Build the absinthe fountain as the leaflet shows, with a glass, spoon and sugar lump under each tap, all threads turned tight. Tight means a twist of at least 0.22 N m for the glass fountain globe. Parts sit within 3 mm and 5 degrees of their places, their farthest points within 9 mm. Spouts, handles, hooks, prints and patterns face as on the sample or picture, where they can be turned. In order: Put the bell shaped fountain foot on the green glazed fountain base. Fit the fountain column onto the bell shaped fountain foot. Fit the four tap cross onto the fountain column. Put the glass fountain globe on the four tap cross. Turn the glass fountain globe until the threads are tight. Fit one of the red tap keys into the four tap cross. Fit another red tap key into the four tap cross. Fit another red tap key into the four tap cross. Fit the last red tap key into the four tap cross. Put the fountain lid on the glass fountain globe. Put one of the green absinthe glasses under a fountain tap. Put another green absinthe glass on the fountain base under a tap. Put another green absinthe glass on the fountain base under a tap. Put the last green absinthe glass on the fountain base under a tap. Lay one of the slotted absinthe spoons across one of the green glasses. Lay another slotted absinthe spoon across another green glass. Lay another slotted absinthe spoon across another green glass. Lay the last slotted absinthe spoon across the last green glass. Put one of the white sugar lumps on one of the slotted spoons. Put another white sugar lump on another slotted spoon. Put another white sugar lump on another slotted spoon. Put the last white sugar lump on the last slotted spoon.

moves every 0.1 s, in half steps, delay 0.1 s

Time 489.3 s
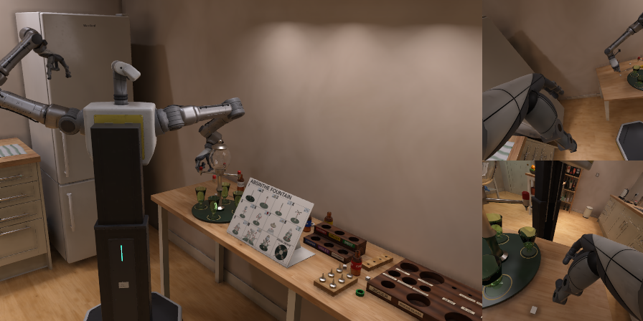C518 R454709843519594472417500445023t515524622i517579624m507546579r489543571e493605816 L265565802516598492457500410099t509506633i526391635m507391635r489456572e211578732

R587556490494480494500e487534514
R587556490497480494500i500499500e488538512
R588558491497480494500t500501500e490548508
R587556490497480494500e489548507
R587554490494480494500i500499500
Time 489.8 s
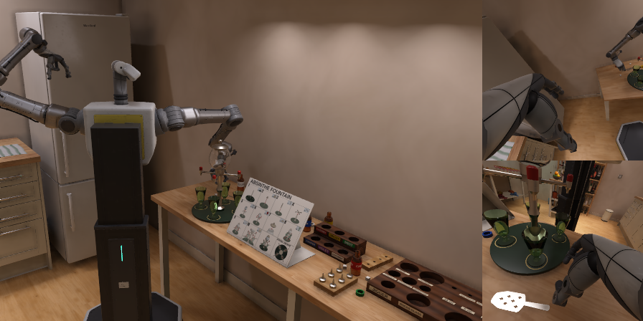C518 R478725841528591471428500431025t515522622i517579624m507547580r489544571e491615819 L265566802516598492457500410099t509506633i526391635m507391635r489456572e211578732

R580550494496482495500
R569546494497484494500
R550532494499486495500
R531520495499490497500
R515508497
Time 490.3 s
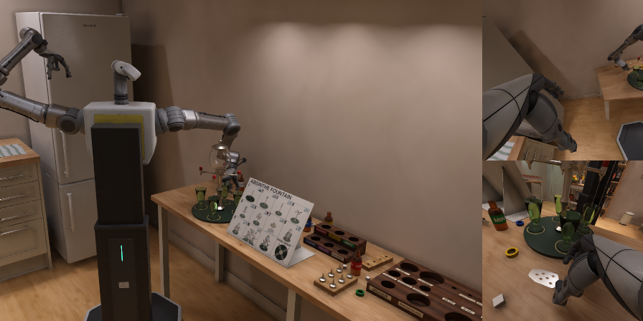C518 R497737839535589472438499421024t515523622i517578624m507547580r489544571e487628820 L265565802516598492457500410099t509506633i526391635m507391635r489456572e211578732

R503502499
hold
R501498498501500498500
hold
hold
R503510495
